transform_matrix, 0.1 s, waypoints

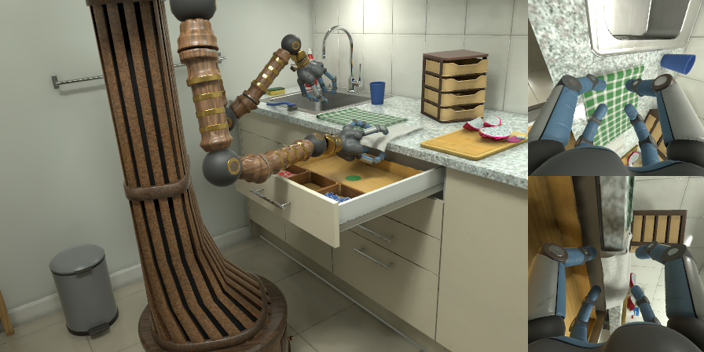R 676 21 898, 89 42 -18, 41 -59 70, 99, tips 0 -59 179, 60 0 179, 0 59 179, -59 0 179. L 588 406 1013, 52 24 -82, 23 89 40, 55, tips 0 37 179, 37 0 179, 0 -38 179, -38 0 179. Base. Camera 108 -1552 1413, 9 93 -35, 99 -12 -8
right matrix: -0.188 0.412 0.892 0.676 0.693 -0.588 0.418 0.021 0.696 0.696 -0.175 0.898; gripper: 0.099; thumb: 0.000 -0.059 0.179; index: 0.060 0.000 0.179; middle: 0.000 0.059 0.179; ring: -0.059 0.000 0.179
left matrix: -0.823 0.231 0.519 0.588 0.398 0.886 0.237 0.406 -0.405 0.401 -0.822 1.013; gripper: 0.055; thumb: 0.000 0.037 0.179; index: 0.037 0.000 0.179; middle: 0.000 -0.038 0.179; ring: -0.038 0.000 0.179
base: 0.000 0.000 0.000

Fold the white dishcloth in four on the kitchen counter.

right matrix: -0.181 0.410 0.894 0.676 0.702 -0.583 0.410 0.020 0.689 0.701 -0.182 0.900; gripper: 0.085; thumb: 0.000 -0.052 0.177; index: 0.050 0.000 0.177; middle: 0.000 0.049 0.177; ring: -0.049 0.000 0.177
left matrix: -0.822 0.227 0.522 0.588 0.395 0.888 0.235 0.406 -0.411 0.399 -0.820 1.013; index: 0.038 0.000 0.179
base: 0.000 0.000 -0.001
